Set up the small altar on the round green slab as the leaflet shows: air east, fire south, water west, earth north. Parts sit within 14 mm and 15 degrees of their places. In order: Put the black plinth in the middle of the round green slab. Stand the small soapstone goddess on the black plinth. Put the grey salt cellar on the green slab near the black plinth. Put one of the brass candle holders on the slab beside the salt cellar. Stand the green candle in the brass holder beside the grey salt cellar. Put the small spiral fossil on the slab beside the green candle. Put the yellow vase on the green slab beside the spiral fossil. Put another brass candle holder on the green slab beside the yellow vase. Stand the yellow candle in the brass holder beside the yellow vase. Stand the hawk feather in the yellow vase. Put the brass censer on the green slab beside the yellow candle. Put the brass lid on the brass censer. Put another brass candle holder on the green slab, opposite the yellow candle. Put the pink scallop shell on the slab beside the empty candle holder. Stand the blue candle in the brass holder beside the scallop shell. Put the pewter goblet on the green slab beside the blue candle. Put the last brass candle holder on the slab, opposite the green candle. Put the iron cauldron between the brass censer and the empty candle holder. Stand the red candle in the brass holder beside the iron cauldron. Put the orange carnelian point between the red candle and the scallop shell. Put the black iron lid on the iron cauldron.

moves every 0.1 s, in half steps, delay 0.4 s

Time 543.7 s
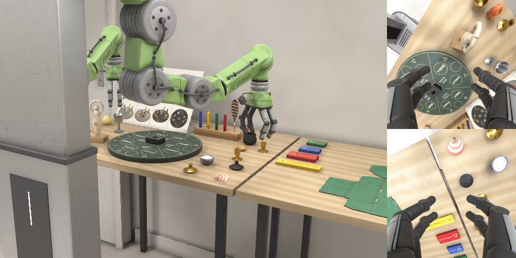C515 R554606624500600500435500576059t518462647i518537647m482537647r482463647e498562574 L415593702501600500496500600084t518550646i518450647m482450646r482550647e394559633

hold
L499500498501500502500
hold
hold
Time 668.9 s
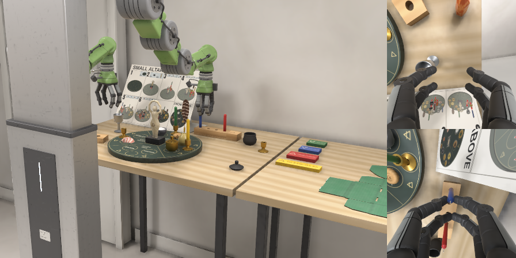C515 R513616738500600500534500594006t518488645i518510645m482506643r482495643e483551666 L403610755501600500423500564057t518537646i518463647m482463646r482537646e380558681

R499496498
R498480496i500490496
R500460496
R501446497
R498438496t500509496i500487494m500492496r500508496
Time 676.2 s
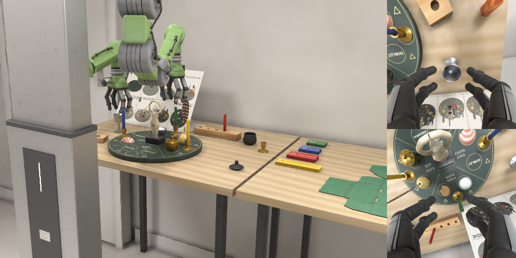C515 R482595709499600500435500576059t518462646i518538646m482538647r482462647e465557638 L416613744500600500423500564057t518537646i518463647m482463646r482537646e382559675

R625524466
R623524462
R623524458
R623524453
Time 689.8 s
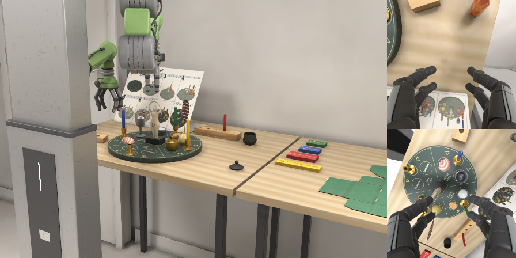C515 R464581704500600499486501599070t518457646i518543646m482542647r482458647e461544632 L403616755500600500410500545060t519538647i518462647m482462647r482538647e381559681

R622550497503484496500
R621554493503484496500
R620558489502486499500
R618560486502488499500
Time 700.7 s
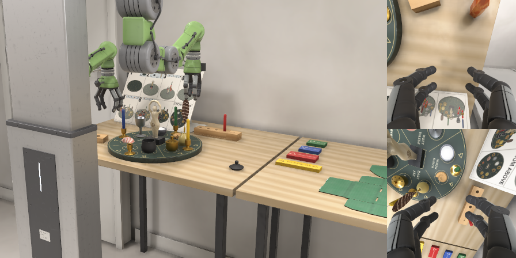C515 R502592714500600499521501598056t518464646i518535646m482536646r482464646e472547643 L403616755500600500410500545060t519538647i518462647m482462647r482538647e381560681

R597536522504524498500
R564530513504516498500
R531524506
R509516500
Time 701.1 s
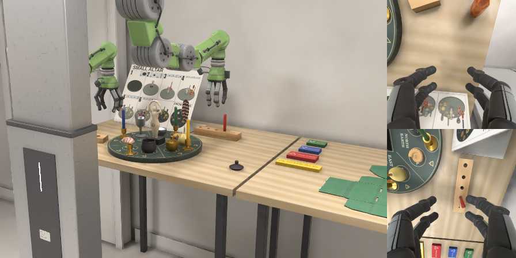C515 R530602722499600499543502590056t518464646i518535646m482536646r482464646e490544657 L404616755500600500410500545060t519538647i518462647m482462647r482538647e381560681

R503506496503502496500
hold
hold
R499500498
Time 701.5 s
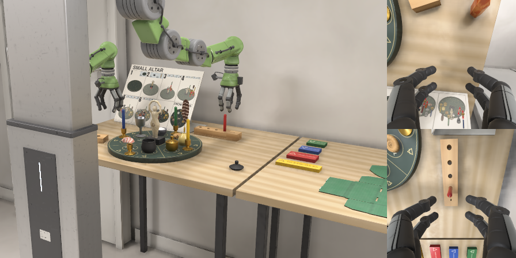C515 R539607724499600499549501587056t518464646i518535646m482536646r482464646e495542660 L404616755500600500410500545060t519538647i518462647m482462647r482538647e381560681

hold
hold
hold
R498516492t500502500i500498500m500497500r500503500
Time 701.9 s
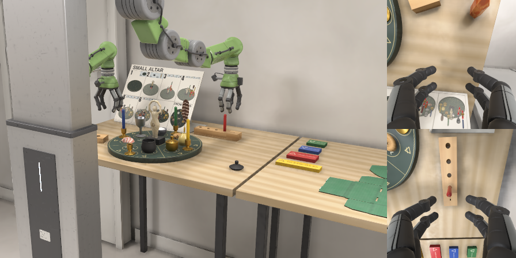C515 R539607724500600500550500587056t518464646i518535646m482536646r482464646e495543660 L403616755500600500410500545060t519538647i518462647m482462647r482538647e381560681

R497534490t500508500i500492500m500492500r500508500
R497542490t500512500i500489500m500488500r500512500
R500536496t500511500i500489500m500488500r500512500
R499522498t500511500i500489500m500488500r500512500
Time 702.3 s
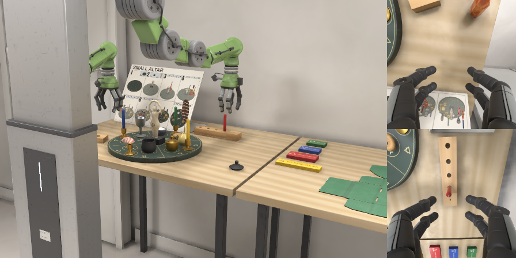C515 R539608724500600500550500587055t518464646i518535646m482535646r482465646e495543660 L404616755500600500410500545060t519538647i518462647m482462647r482538647e381560681

R499506498t500511500i500489500m500488500r500512500
Rt500511500i500489500m500489500r500511500
Rt500504500i500491500m500495500r500505500
Rt500504500i500496500m500496500r500504500
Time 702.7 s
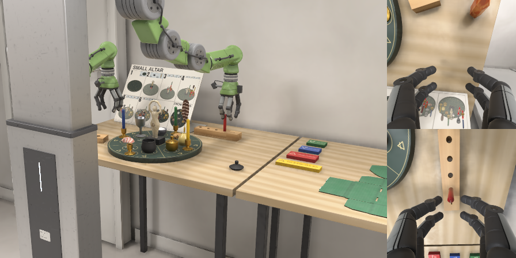C515 R539616723500600500550500587032t518476646i518524646m482524647r482477647e495546659 L404616755500600500410500545060t519538647i518462647m482462647r482538647e381560681

Rt500502499i500497499m500496498r500504498
Rt500508497i500491496m500488495r500512495
Rt500510496i500487494m500487494r500513494
Rm500490495
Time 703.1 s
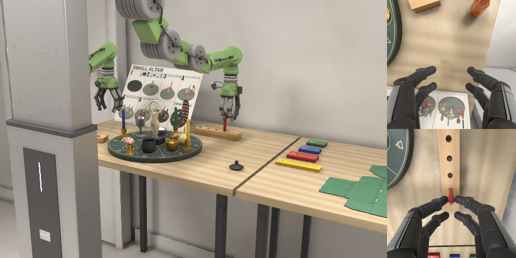C515 R539616723500600500550500587011t518487646i518513646m482513647r482487647e495546659 L404616755500600500410500545060t519538647i518462647m482462647r482538647e381560681

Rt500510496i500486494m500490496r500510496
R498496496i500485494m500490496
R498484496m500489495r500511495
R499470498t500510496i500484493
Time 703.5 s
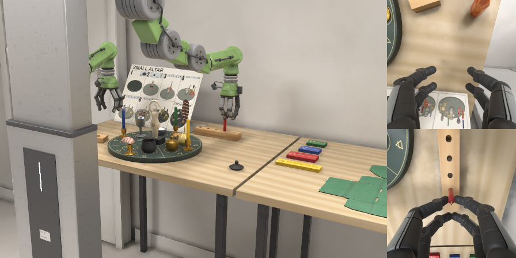C515 R539616723500600500550500587007t518489646i518512646m482506644r482494644e495546659 L404616755500600500410500545060t519538647i518462647m482462647r482538647e381560681

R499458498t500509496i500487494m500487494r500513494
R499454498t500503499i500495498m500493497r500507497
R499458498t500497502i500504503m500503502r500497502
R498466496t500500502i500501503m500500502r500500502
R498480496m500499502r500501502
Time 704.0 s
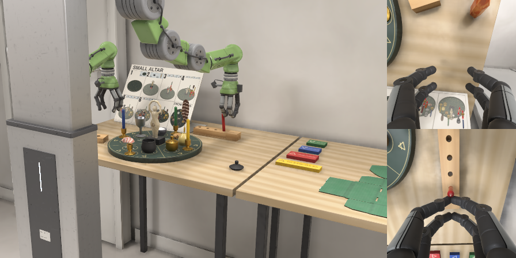C515 R539613723500600500550500587000t518494644i518505643m482506644r482494644e495545659 L404616755500600500410500545060t519538647i518462647m482462647r482538647e381560681

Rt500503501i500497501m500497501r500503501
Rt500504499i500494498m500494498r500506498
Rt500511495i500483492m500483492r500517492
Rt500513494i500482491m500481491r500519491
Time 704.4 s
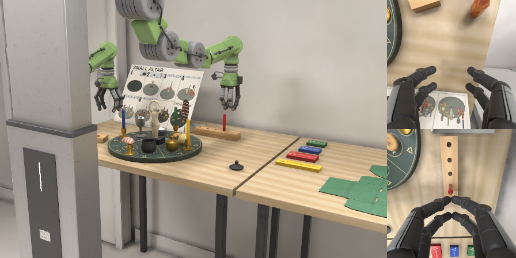C515 R538604723501600500550499587000t518492646i518508646m482507646r482493646e495543659 L404616755500600500410500545060t519538647i518462647m482462647r482538647e381560681

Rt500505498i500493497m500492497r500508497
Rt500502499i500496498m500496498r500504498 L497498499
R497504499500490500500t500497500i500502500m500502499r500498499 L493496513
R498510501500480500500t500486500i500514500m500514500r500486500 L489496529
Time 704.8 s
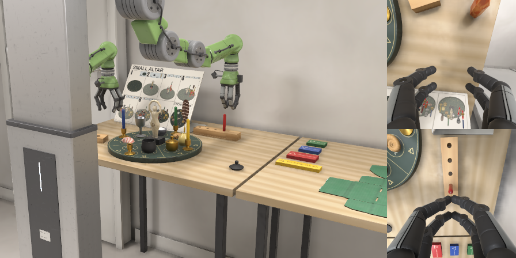C515 R539604723500600500550500587000t518494646i518505646m482506647r482495647e495543659 L404616755500600500410500545060t519538647i518462647m482462647r482538647e381560681

R497514504500476500500t500478500i500522500m500522500r500478500 L480494550
R497512504500478500500t500481500i500521500m500521500r500479500 L471494564
R499506503500486500500i500513500m500513500r500487500 L473498556
Ri500505500m500505500r500495500 L482506537
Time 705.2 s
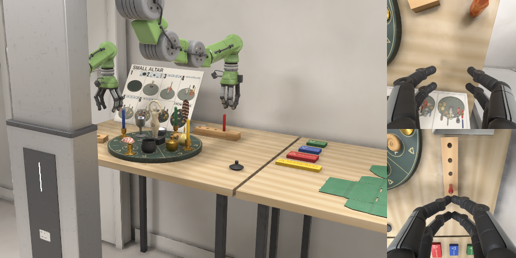C515 R538604723500600500548500588000t518493647i518507646m482507647r482493647e495543659 L403616756500600500411500545060t519538647i518462647m482462647r482538647e381560682

L491506516
hold
Rt500501500
R498498496
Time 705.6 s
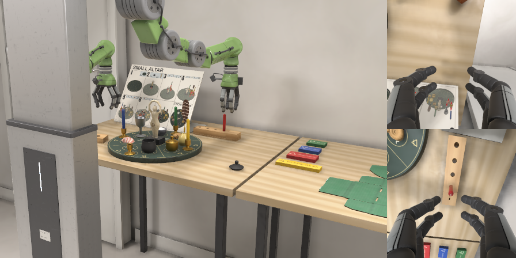C515 R538607724500600500534500594041t518471647i518528647m482528647r482472647e495543660 L398615768500600499410501545060t519538647i518462647m482462647r482538647e381557693

hold
hold
hold
hold
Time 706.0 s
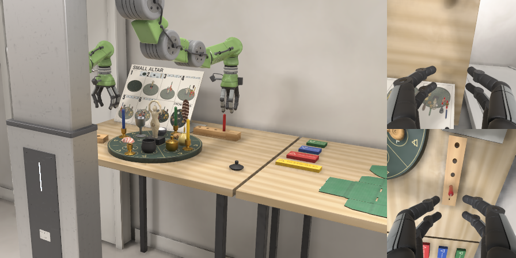C515 R538607724500600500534500594043t518471647i518529647m482529647r482471647e495543660 L397616770500600500410500545060t519538647i518462647m482462647r482538647e381557695

hold
hold
L500498496
hold
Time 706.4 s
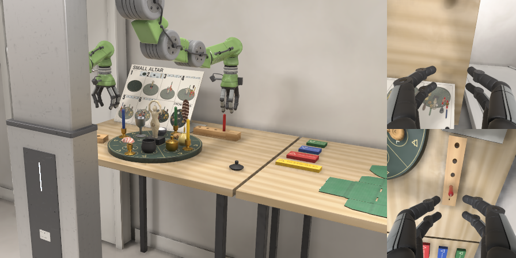C515 R538607724500600500534500594042t518471647i518529647m482529647r482471647e495543660 L397616770500600500410500545060t519538647i518462647m482462647r482538647e381557694

L501498497
L501498497
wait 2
R498516496t500505500i500495500m500495500r500505500
R498534496t500511500i500489500m500489500r500511500
R498542496t500512500i500488500m500488500r500512500
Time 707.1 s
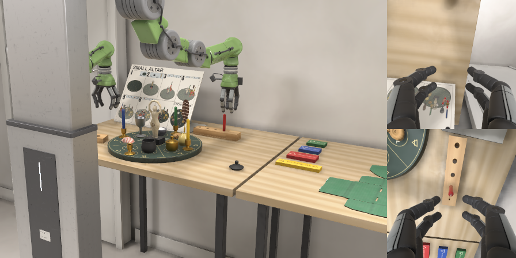C515 R538607724500600500534500594042t518471647i518529647m482529647r482471647e495543660 L397616770500600500410500545060t519538647i518462647m482462647r482538647e381557694

R499536498502500499500t500512500i500488500m500488500r500513500
R499522498t500502499i500497499m500497499r500503499
Rt500508497i500489496m500488496r500512496
Rt500503500i500496500m500495500r500505500
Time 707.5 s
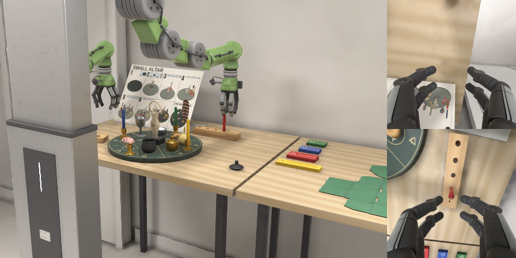C515 R538613724500600499534501594024t518481647i518521647m482521647r482479647e495544660 L397616770500600500410500545060t519538647i518462647m482462647r482538647e381557694

Rm500497501r500503501
Rt500501499i500498499m500499500r500501500
Rt500508496i500487494m500490495r500510495
Rt500514493i500479489m500482490r500518490
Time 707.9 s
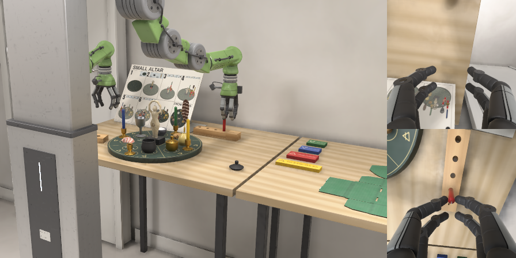C515 R538616724500600500534500594009t518488646i518513646m482510645r482490645e495545660 L397616770500600500410500545060t519538647i518462647m482462647r482538647e381557694

Rt500515493i500479489m500482490r500518490
Ri500479489
Rt500516492i500477489m500483491r500518491
Rt500514494i500481491m500486493r500514493
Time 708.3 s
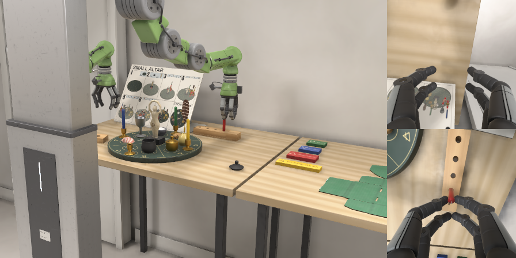C515 R538616724500600500534500594007t518489646i518511645m482506643r482494644e495545660 L397616770500600500410500545060t519538647i518462647m482462647r482538647e381557694

Rt500508497i500489496m500493498r500507498
Rt500506498i500491497m500496499r500504499
R499496498
R499484498
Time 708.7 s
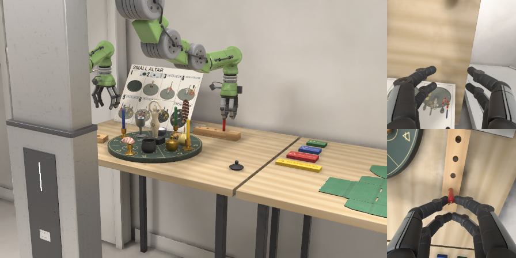C515 R538616724500600500534500594006t518489645i518511645m482506643r482495643e495545660 L397616770500600500410500545060t519538647i518462647m482462647r482538647e381557694

R498470496
R498458496
R500452496
R500456496t500508497i500489496m500493497r500506497
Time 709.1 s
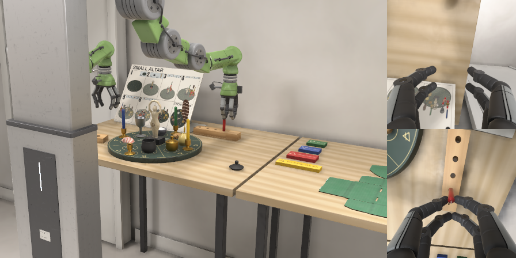C515 R538615724500600500534500594008t518488646i518512646m482506644r482494644e495545660 L397616770500600500410500545060t519538647i518462647m482462647r482538647e381557694

R499466498
R499482498t500507497i500490496m500495498r500505498
hold
hold
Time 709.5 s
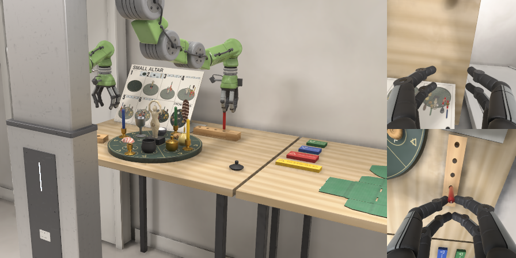C515 R538606724501600501534499594007t518488646i518512646m482506644r482494644e494543659 L397616770500600500410500545060t519538647i518462647m482462647r482538647e381557694

hold
B496500500
B486500499
R497496495 B471501499
B456501499
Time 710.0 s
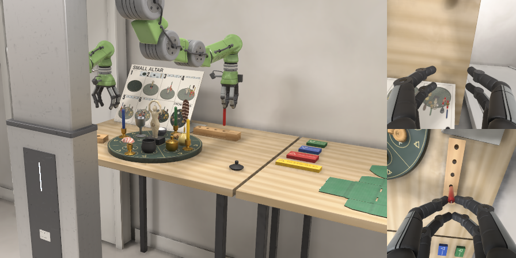C515 R538604724500600500534500594007t518489646i518512646m482506644r482494644e495543659 L397616770500600500410500545060t519538647i518462647m482462647r482538647e381557694

B446502498
B441502497
B441502498
B447501498
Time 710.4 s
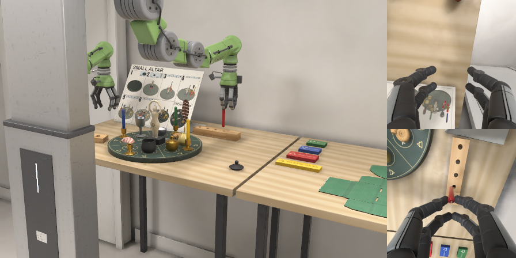C515 R536605720500600500534500594007t518489646i518512646m482506644r482494644e492543654 L396617766500600499411500545060t519538647i518462647m482462647r482538647e378557689

B457501498
B471501499
B486500500
hold
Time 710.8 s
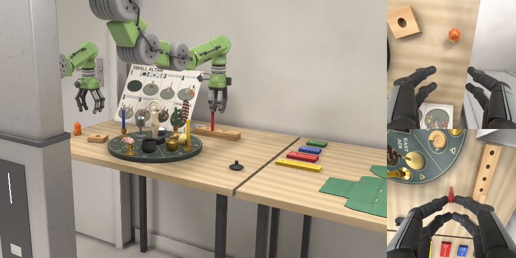C515 R523603696501600501535499594007t518489646i518512646m482506644r482494644e479543633 L382615743500600500411500545060t519538647i518462647m482462647r482538647e366557669

hold
hold
hold
hold
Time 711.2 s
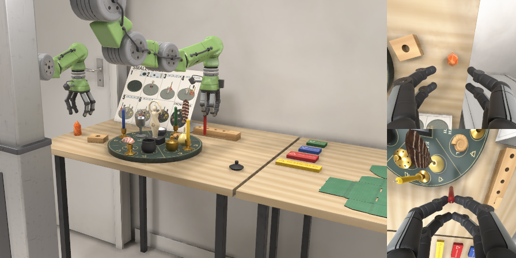C515 R516603685501600500535499594007t518489646i518512646m482506644r482494644e473542622 L376616732500600500411500546060t519538647i518462647m482462647r482538647e359557658

hold
hold
hold
hold
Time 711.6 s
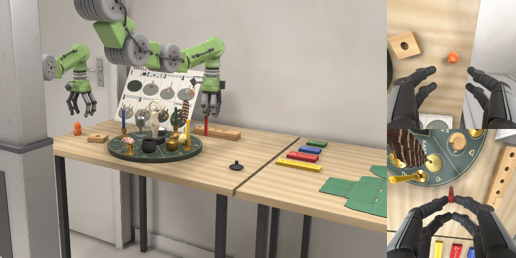C515 R517604686500600500535500594007t518489646i518512646m482506644r482494644e473543622 L377616734500600500411500546060t519538647i518462647m482462647r482538647e359557658

hold
R498476497 L495502491
R496448493 L492504486
R491412489500498500500t500508497i500489495m500493497r500506497 L493504488500498500500
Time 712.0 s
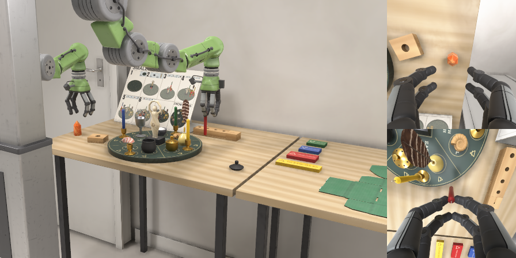C515 R517604686500600500535500594007t518489646i518512646m482506644r482494644e473542622 L377616733500600500411500546060t519538647i518462647m482462647r482538647e359557658

R486390483500496500500t500510496i500486494m500491496r500509496
R474384471500490500500t500511495i500484493m500489494r500512494
R457396456498486501500t500513494i500481491m500486493r500514493
R436436435497478502500t500515493i500479490m500484492r500516492 L499498498
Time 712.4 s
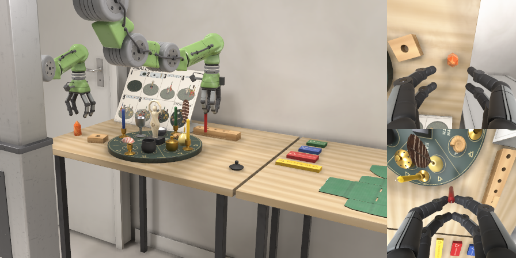C515 R517597685500600500535500594007t518489646i518512646m482506644r482494644e472540621 L376617732500600500411500545060t519538647i518462647m482462647r482538647e359558656

R420476419497472502500t500516492i500477488m500482490r500518490
R409514411497470502500e431508415 Le502502503
R403532417497468502500t501517492i500476488m500481490r500519490e430522416
R392542430497468502500e433544425 Le502502503
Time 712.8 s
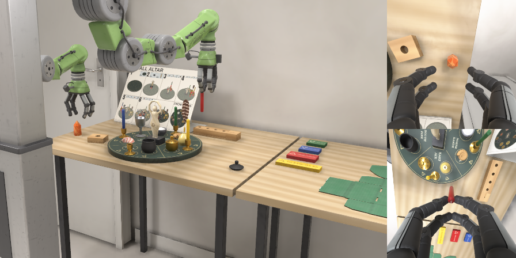C515 R510575679501600502527498596006t518489646i518511645m482506644r482495644e466535614 L376617732500600500411500545060t519538647i518462647m482462647r482538647e359558656

R386546445497468502500e439554436 Le501498502
R382544461497468502500
R377542473497468502500
R376544483497468502500
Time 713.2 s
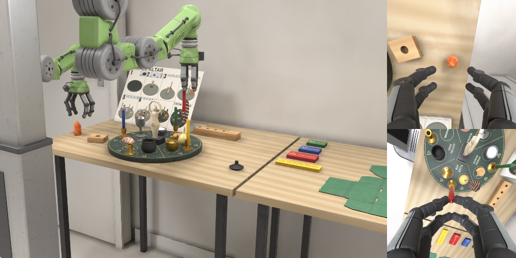C515 R490578661501600502505498600006t518490646i518511645m482505644r482495644e451541595 L376617732500600500411500545060t519538647i518462647m482462647r482538647e359558657

R378548486497470502500
R400550490497476504500
R429552492499482503500
R463550496
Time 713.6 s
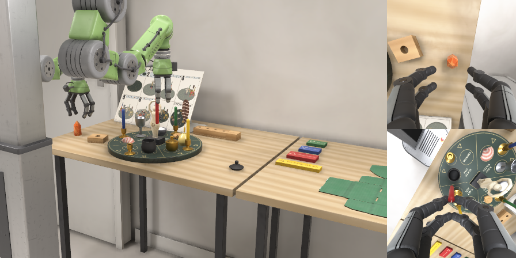C515 R469585655501600501484499599006t519490646i518511645m482505644r482495644e442548586 L376617732500600500411500545060t519538647i518462647m482462647r482538647e359558657

R487542498t499514493i500479490m500485492r500515492
R499524498t499513494i500482492m500487494r500513493
Rt500507497i500490496m500494498r500506498
R500500496
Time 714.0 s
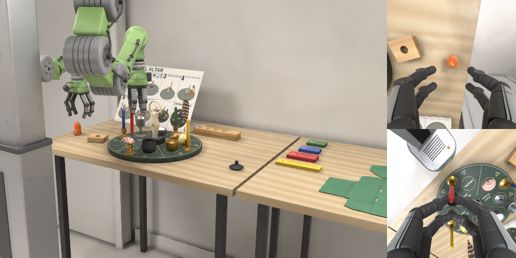C515 R448595653501600500467500594006t519490646i518511645m482505644r482495644e437555580 L376617732500600500411500545060t519538647i518462647m482462647r482538647e359558657

Ri500489496
R499500498500498500500
hold
hold
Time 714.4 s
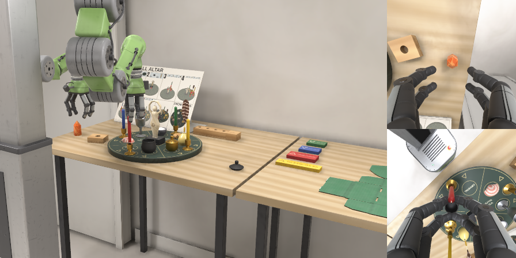C515 R446601653500600500466500594007t518489646i518512646m482506645r482494645e437559579 L376617732500600500411500545060t519538647i518462647m482462647r482538647e359558657

R501498497
hold
hold
hold
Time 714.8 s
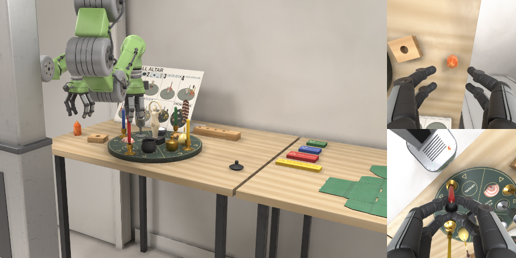C515 R446602653500600500465500594007t519489646i518512646m482506645r482494645e437559579 L376617732500600500411500545060t519538647i518462647m482462647r482538647e359558657

hold
R502500499
R502504499
R502508499
R499510498
R499510498
R501510497e499498498
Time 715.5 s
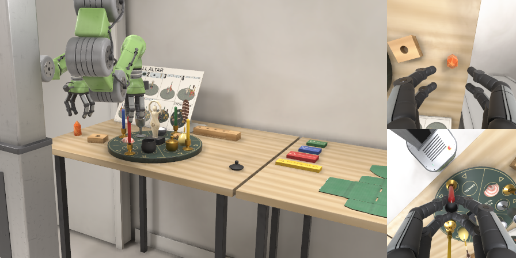C515 R446602653500600500465500594007t519489646i518512646m482506645r482494645e437559579 L376617732500600500411500545060t519538647i518462647m482462647r482538647e359558657

R501512497
R501512497
R499510498
R499510498
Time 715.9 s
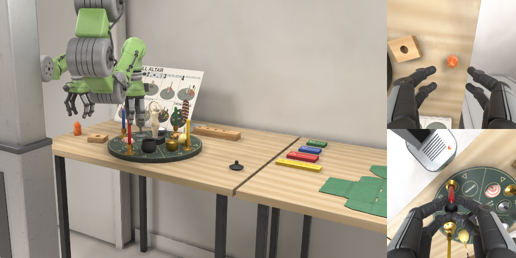C515 R446604653500600500465500594007t519489646i518512646m482506645r482494645e437560579 L376617732500600500411500545060t519538647i518462647m482462647r482538647e359558657

R501510497
R501506497
Ri501488495
Ri501488495
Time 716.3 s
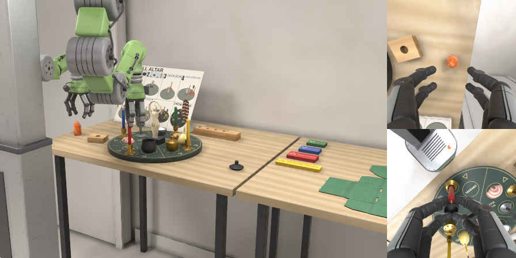C515 R446607653500600500465500594007t519489646i518512646m482506645r482494645e437561579 L376617732500600500411500545060t519538647i518462647m482462647r482538647e359557657

Ri501488496
Ri501488496
Ri501488495
R501500497i501488495
Ri501488495
Ri502489495
R501500497i502489495
Ri502489496
